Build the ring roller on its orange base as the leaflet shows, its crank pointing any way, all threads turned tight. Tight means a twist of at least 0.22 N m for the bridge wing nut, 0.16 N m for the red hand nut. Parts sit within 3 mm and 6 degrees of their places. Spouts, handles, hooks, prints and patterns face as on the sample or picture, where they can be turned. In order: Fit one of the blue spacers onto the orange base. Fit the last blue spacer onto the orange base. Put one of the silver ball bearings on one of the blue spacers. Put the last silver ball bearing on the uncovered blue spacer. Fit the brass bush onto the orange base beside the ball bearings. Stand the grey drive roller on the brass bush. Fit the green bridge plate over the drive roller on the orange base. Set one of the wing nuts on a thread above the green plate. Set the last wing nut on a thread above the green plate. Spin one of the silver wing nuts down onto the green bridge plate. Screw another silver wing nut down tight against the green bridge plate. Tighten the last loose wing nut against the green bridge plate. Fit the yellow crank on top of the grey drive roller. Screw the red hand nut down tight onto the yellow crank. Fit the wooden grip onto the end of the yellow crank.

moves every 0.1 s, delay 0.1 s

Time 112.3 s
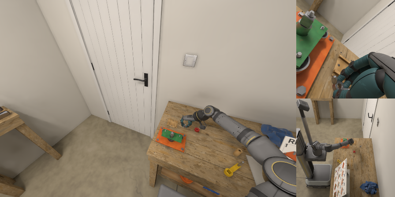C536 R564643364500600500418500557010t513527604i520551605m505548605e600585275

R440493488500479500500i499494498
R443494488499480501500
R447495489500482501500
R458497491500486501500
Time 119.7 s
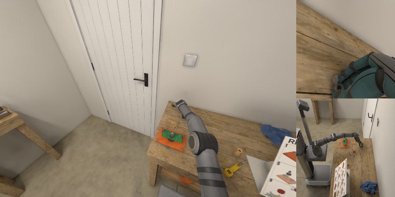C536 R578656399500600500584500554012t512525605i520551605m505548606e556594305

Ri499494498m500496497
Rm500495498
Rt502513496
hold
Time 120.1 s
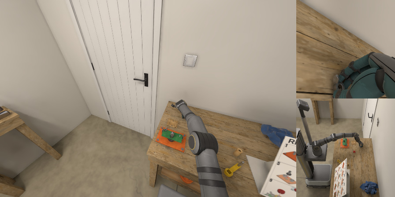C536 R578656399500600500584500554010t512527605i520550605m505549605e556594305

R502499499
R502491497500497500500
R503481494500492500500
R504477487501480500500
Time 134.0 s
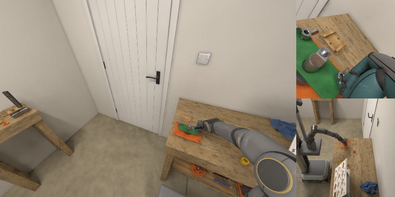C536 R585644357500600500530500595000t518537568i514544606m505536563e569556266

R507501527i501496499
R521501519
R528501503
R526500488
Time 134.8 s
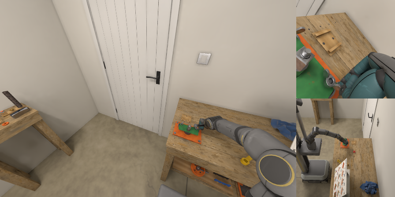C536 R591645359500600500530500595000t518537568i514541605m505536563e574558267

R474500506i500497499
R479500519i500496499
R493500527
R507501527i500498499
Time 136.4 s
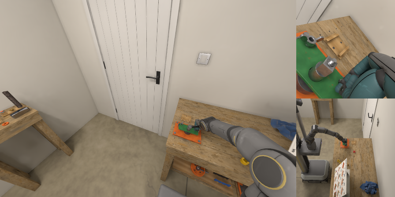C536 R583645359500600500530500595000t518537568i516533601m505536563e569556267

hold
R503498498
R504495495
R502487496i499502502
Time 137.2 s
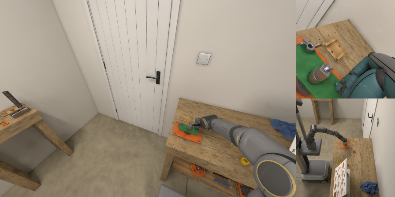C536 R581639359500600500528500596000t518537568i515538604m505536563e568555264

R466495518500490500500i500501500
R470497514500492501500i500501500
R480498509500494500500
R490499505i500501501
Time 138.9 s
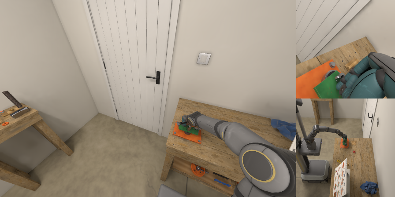C536 R563644366500600500513500599000t518537568i515540604m505536563e567558272

R500501527i499503501
R515501524i499503501
R527501510i499503501
R529500496i499503501
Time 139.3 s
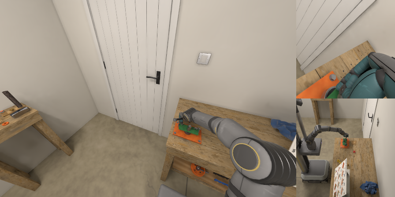C536 R562644374500600500513500599000t518537568i515539604m505536563e568562278

R521499481i499504501
R509499473i499503501
R491499474i500502501
R478500482i500498500
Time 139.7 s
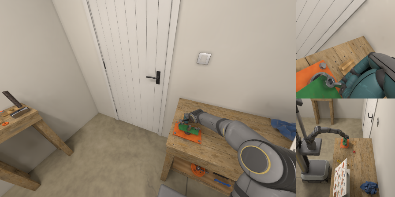C536 R569644370500600500513500599000t518537568i514546606m505536563e571561274

R472500498
R473500512
R482500526500499501500i501495498
R500501529i501495498
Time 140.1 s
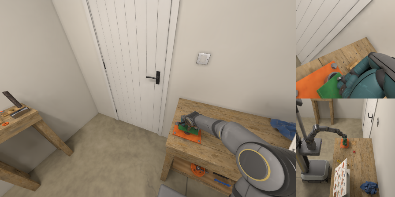C536 R561644368501600500514500599000t518537568i514542605m505536563e566558273

R518501522i501496498
R528501510
R528500493e515500492
R521500480i499502501e509493483
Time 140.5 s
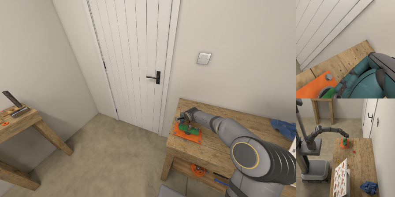C536 R564644375500600500513500599000t518537568i516534602m505536563e570563278

R506500472i499502501e499487480
R491500473
R477500484
R472500499i501496499
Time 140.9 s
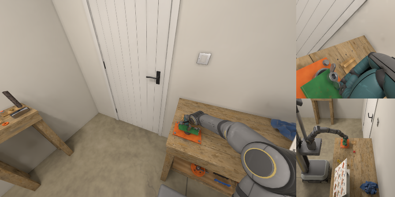C536 R568644368500600500513500599000t518537568i514540604m505536563e570559272

R477500515i501496498
R487500525i501495498
R504501527
R518501522
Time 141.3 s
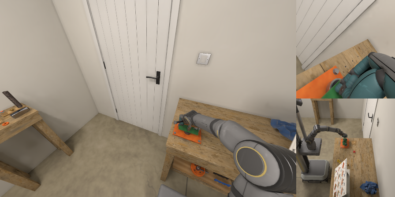C536 R560644370500600500513500599000t518537568i516533601m505536563e567560276

R527501507
R528500492
R519500478i499503501
R506501471i499501500
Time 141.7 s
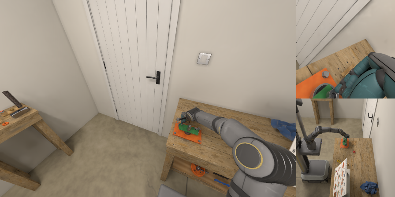C536 R567644374500600500513500599000t518537568i516535602m505536563e572563277

R488500475
R477500485i500498499
R473500502
R477500516i500497499
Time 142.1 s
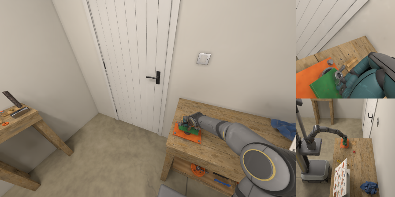C536 R565644366500600500513500599000t518537568i515539604m505536563e568558272

R490500526
R505501528i500498499
R521501519
R528501506
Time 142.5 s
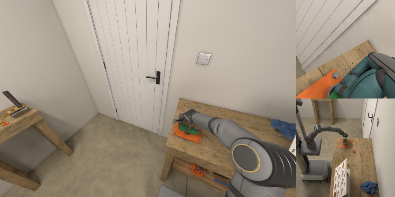C536 R560644373500600500513500599000t518537568i516532601m505536563e567561278

R526500489
R519500477i499503502
R504502471e498487480
R488501475
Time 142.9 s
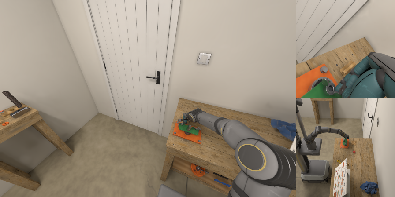C536 R568644372500600500513500599000t518537568i515536603m505536563e571562276

R475500488i500497498
R472499503i500498499
R479500518i500500499
R491501527
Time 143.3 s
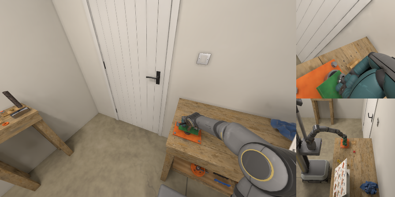C536 R562645367500600500513500599000t518537568i515536603m505536563e567558273

R509501526
R522501519i499503502
R529500504i499503502
R526500489i499502501
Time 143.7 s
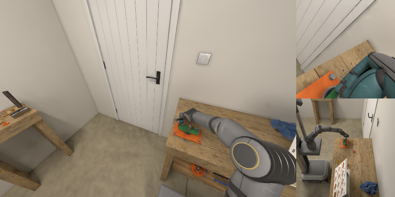C536 R563645375500600500513500599000t518537568i516533601m505536563e569563279

R516500476i500501500
R502500471
R486500479i500499499
R477500491
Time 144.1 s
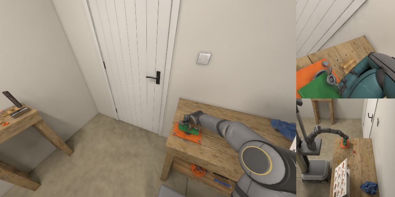C536 R568645369500600500513500599000t518537568i515538603m505536563e571560274

R481500499i501494498
Ri500497499
R496500500i501493497
Ri501495497
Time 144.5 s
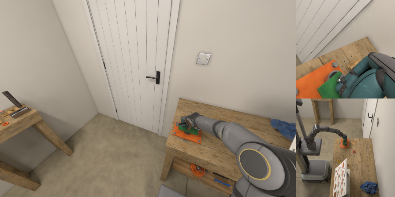C536 R563645366500600500513500599000t518537568i515535602m505536563e567558273

Ri501495498
R500500501
R504497499
R507494498
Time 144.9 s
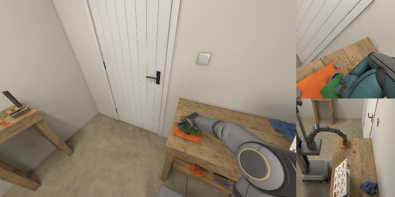C536 R562645366500600500513500599000t518537568i516530600m505536563e567558273

R506487499500498500500i499504502
R504483501500494500500i499506503
R500483505500483500500i499507503
R499488508499474500500i499505502e540517500
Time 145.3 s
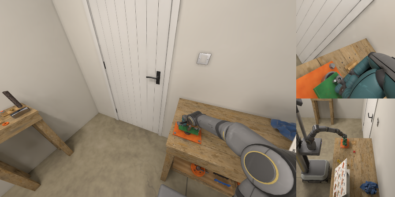C536 R564641366500600500510500599000t518537568i516534602m505536563e569558271

R499492510500470500500e547526504
R499494510500471501500e543529506
R499496508501477501500e531525506
R500498505501484500500i500501501e521518506
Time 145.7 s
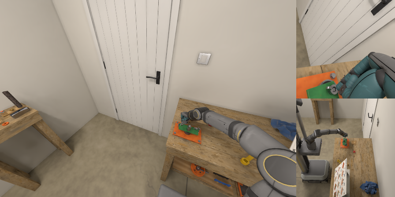C536 R563638369500600500476501597000t518537568i515539604m505536563e583565271

R500499503500491500500e511510503
R500500501
hold
hold
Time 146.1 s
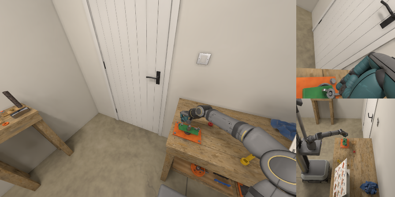C536 R563637371500600500462500592000t518537568i515539604m505536563e588570273

hold
Rt500500502i499504501
Rt499499514i499516504m499501509
Rt497484532i500531504m499512529
Rt496461534i503542501m499531539
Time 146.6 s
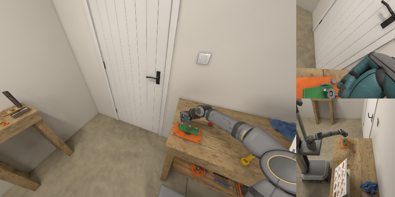C536 R563637371500600500462500592000t517537576i514548607m505536569e588570273

Rt496457521i504534497m501548531
Rt498468505i503517497m501536514
Rt499484497i504510497m501523501
Rt500493498m501511499
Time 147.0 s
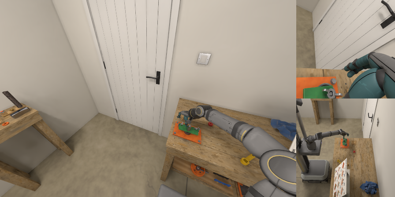C536 R563637371500600500462500592076t513494605i518585606m505581606e588570273

hold
Rm500503500
Rt500507501i500494501m500497500
R501500500500501500500t500513501i500488501m500491500
R501501500t500516501i500485501m500488500
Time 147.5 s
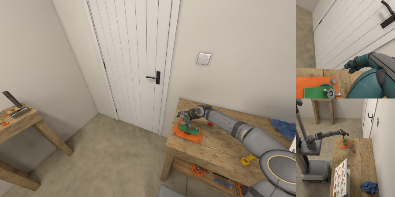C536 R563637371500600500462500592080t513493604i520585605m506587605e588570273

R500502500t500513500i500488500m500488500
R500502499500501500500t500513500i500488500m500488500
R500502499t500514500i500488500m500488500
R501502500501502500500t500512500i500488500m500488500
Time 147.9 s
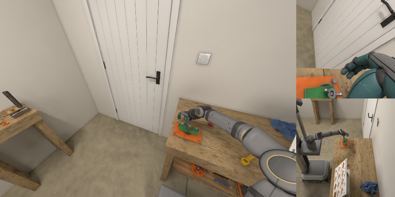C536 R563638371500600500463500593047t513511604i520568605m506572605e588570273

R501502500t500504500i500495500m500489500
R501502500t500503500i500496500m500495500
R501502500500501500500t500499500i500499500m500499500
R501502500t500506499i499495499m500498499
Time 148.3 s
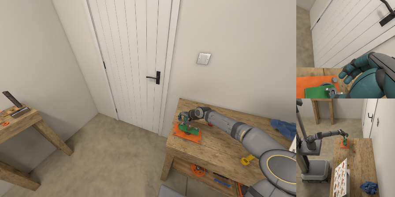C536 R563639371500600500465500594029t513519605i520560605m505560605e588570273

R500502500500501500500t500501500i500499500m500498500
R500503500500501500500t500504499i500498499m500497499
R500508500t500509498i500496499m500495499
R501514500t500501500i500498500m500498500
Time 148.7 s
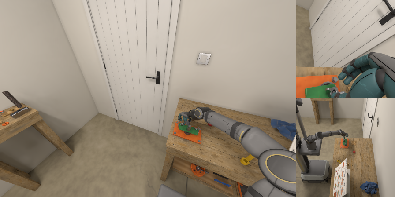C536 R563640371500600500466500594023t513522604i520557605m505558605e587569273

R501515500t500501501i500494501m500496501
R500511500t500500501i500498501m500497501
R500506500t500502500i500496500m500495500
Rt500499500i500496500m500495500
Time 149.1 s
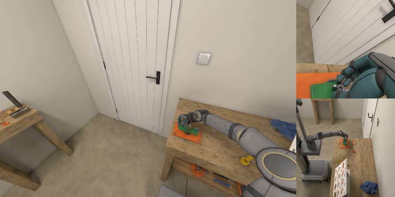C536 R563645371500600500466500594016t513525604i520552605m505554605e588571275

Rt500506499i500497499m500497499
R501500500t501513496i499495498m499495497
Rt502519494i498493497m499493496
Rt501517494
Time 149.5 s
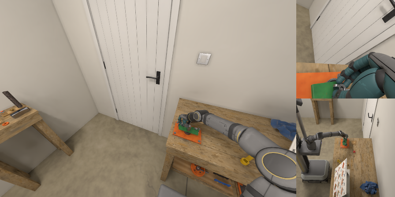C536 R563645371500600500466500594010t514527604i519547604m505552605e588571275

Rt500517493i499495498m500491496
R501500501500507500500t501521491i499493497m500489495
R501500501500517500500
R501500502500526500500t500522490i499492497m499487494
